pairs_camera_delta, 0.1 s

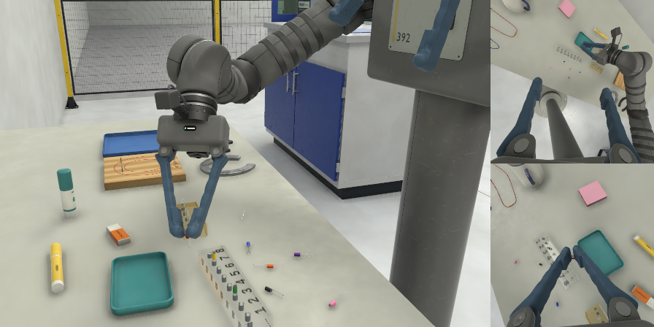R -83 91 617, -5 97 -25, -99 -2 13, 4. L 161 -153 528, -43 82 37, -54 -56 63, 124. Camera 1202, 0 -93 -36

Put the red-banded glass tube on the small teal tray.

R: position x=-36 y=+2 z=+18 rotation rx=+11.0 ry=+3.8 rz=-0.2 grip=-2 | L: position x=+0 y=+0 z=+0 rotation rx=+0.1 ry=+0.0 rz=+0.0
